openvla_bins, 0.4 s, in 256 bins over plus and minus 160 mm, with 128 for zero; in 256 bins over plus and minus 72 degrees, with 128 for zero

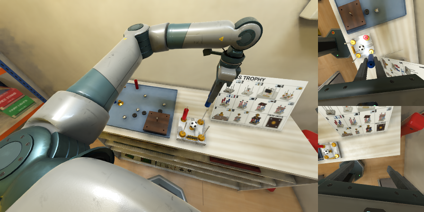R 548 35 293, 0 66 75, 88 35 -31, 128. L 248 -39 503, 0 66 75, 36 -70 61, 24. Head 28 49. Camera 601, 0 -66 -75

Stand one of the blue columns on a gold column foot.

128 128 128 128 128 128 255 132 140 139 128 128 128 0 128 128
